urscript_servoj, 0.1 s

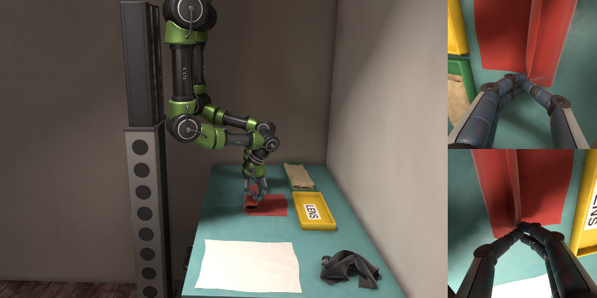R joints -26 -8 90 14 -108 28, 334 -82 872, 17 0 -98, 98 -1 17, 0, tips 0 -8 145, 12 3 147, -12 3 146. L joints -23 -9 90 11 -109 23, 339 100 873, 18 0 -98, -98 1 -18, 0, tips 0 7 145, 12 -2 147, -12 -2 146. Torso joints 828. Base. Camera 266 -1498 1491, -5 96 -28, 100 5 -1
servoj([-0.4526, -0.1463, 1.5664, 0.2370, -1.8883, 0.4800]) # right
rq_move(255) # right
set_thumb([0.000, -0.008, 0.145]) # right
set_index([0.012, 0.003, 0.147]) # right
set_middle([-0.012, 0.003, 0.146]) # right
servoj([-0.3972, -0.1545, 1.5774, 0.2000, -1.9048, 0.4059]) # left
rq_move(255) # left
set_thumb([0.000, 0.007, 0.145]) # left
set_index([0.012, -0.002, 0.147]) # left
set_middle([-0.012, -0.002, 0.146]) # left
set_torso([0.828])
set_base([0.000, 0.000, 0.0000])

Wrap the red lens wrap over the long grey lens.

servoj([-0.4484, -0.1301, 1.5428, 0.2371, -1.8966, 0.4772]) # right
rq_move(254) # right
set_thumb([0.000, 0.016, 0.132]) # right
set_index([0.012, -0.017, 0.137]) # right
set_middle([-0.012, -0.015, 0.137]) # right
servoj([-0.3939, -0.1386, 1.5532, 0.2011, -1.9121, 0.4036]) # left
set_thumb([0.000, -0.016, 0.132]) # left
set_index([0.012, 0.017, 0.136]) # left
set_middle([-0.012, 0.016, 0.136]) # left
set_base([0.000, 0.000, -0.0002])
